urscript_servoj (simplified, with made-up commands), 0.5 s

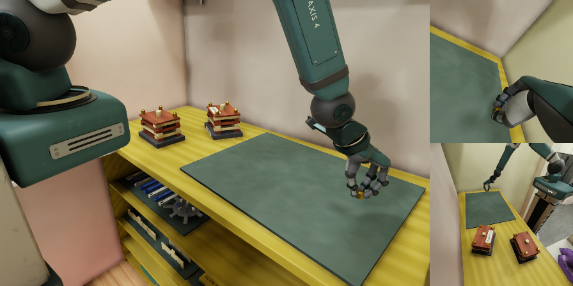R joints 48 54 100 -11 0, 472 -437 78, 0 0 -100, 67 -74 0, 7, tips 15 34 124, 24 55 125, 6 57 125. Torso joints 756. Base. Camera -106 -461 424, 72 55 -42, 60 -80 -1
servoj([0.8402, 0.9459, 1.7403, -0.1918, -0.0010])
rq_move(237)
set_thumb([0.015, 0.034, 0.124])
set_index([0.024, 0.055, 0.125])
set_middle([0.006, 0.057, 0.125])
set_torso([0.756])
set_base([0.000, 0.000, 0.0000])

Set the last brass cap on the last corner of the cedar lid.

servoj([0.8329, 0.9288, 1.7620, -0.1945, 0.0047])
rq_move(255)
set_thumb([0.017, 0.048, 0.120])
set_index([0.022, 0.048, 0.123])
set_middle([0.006, 0.052, 0.122])
set_base([0.000, 0.000, -0.0004])
